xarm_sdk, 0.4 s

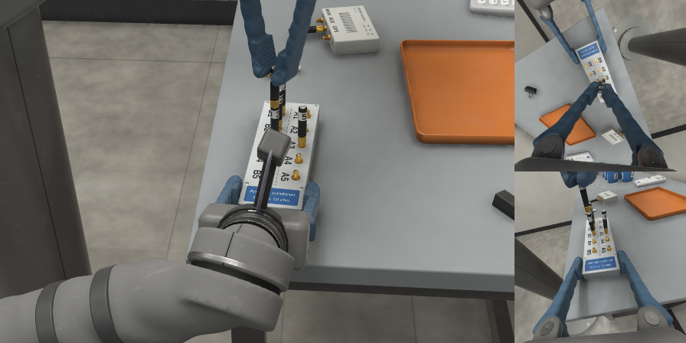R 404 -22 24, -28 86 -42, 95 31 0, 69. L 376 44 145, 0 1 -100, -97 24 0, 8. Camera 694 -627 604, -35 69 -63, 90 45 -1
right.set_servo_cartesian([403.8, -21.8, 23.8, -179.8, -64.9, 107.9])
right.set_gripper_position(472)
left.set_servo_cartesian([375.5, 44.3, 144.6, 179.7, 0.4, -103.8])
left.set_gripper_position(55)

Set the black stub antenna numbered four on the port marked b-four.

right.set_servo_cartesian([403.8, -22.0, 23.7, -179.9, -65.0, 108.0])
right.set_gripper_position(405)
left.set_servo_cartesian([374.9, 36.0, 97.1, 179.9, 0.1, -103.9])
left.set_gripper_position(3)
